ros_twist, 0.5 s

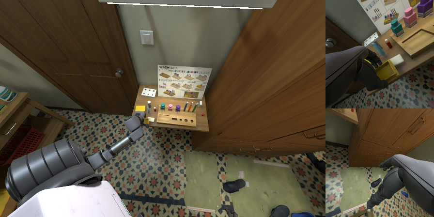R 269 -330 83, 0 0 -100, 100 0 0, 96, tips 15 -12 123, 26 105 124, 5 106 125, -16 106 122, -40 102 103. L 341 401 69, 0 0 -100, -77 -64 0, 46, tips 15 -16 124, 23 -77 125, 5 -77 125, -12 -41 57, -27 -38 53. Base. Head 45 60. Camera 207 47 856, 35 36 -87, 71 -70 0

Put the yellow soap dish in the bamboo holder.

right_twist: {linear: {x: 0.000, y: 0.000, z: 0.000}, angular: {x: 0.00, y: 0.00, z: 0.00}}
right_gripper: {position: 0.096}
right_thumb: {thumb_x: 0.000, thumb_y: 0.000, thumb_z: 0.000}
right_index: {index_x: 0.000, index_y: 0.000, index_z: 0.000}
right_middle: {middle_x: 0.000, middle_y: 0.000, middle_z: 0.000}
right_ring: {ring_x: 0.000, ring_y: 0.000, ring_z: 0.000}
right_little: {little_x: 0.000, little_y: 0.000, little_z: 0.000}
left_twist: {linear: {x: 0.195, y: -0.136, z: 0.015}, angular: {x: -0.01, y: 0.01, z: -0.06}}
left_gripper: {position: 0.031}
left_thumb: {thumb_x: 0.000, thumb_y: 0.000, thumb_z: 0.000}
left_index: {index_x: 0.000, index_y: 0.000, index_z: 0.000}
left_middle: {middle_x: 0.000, middle_y: 0.000, middle_z: 0.000}
left_ring: {ring_x: 0.000, ring_y: -0.003, ring_z: -0.003}
left_little: {little_x: -0.001, little_y: -0.003, little_z: -0.003}
cmd_vel: {linear: {x: 0.000, y: 0.000}, angular: {z: 0.000}}
head: {pan: 0.00, tilt: 0.00}
